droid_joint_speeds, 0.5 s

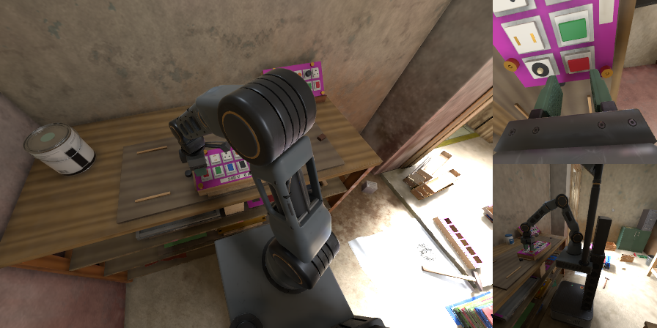R joints -27 20 113 1 47 117, 425 187 113, 0 1 -100, -100 0 0, 42. Torso joints 510. Base. Camera 8 144 678, 55 -17 -82, -30 -96 0

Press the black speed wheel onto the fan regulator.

[-0.15, 0.47, -0.52, -0.01, 0.04, 0.08, 0.58, 0.000, 0.000, 0.000, 0.000]
